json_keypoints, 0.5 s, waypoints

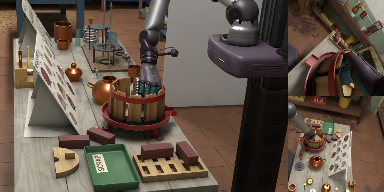R 380 3 100, 13 0 -99, 0 100 0, 13, tips 15 33 125, 21 61 125, 4 61 126, -12 62 121, -28 63 109. Base. Camera 832 1543 799, -25 -89 -39, -97 24 6
{"arm": {"points": [364.2, 3.2, 218.6, 379.9, -13.0, 99.6, 379.9, 19.8, 99.6], "thumb": [15.0, 33.0, 124.6], "index": [20.9, 61.0, 125.4], "middle": [3.8, 60.5, 125.7], "ring": [-12.5, 61.6, 121.3], "little": [-27.7, 62.5, 109.4]}, "base": [0.0, 0.0, 0.000]}

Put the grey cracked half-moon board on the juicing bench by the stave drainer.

{"arm": {"points": [364.3, 3.1, 218.3, 379.9, -6.7, 99.3, 379.9, 13.3, 99.4], "thumb": [16.5, 49.6, 119.4], "index": [21.0, 52.3, 122.7], "middle": [3.8, 54.7, 123.9], "ring": [-12.5, 53.9, 121.3], "little": [-27.8, 56.4, 109.4]}, "base": [0.1, -0.1, 0.000]}
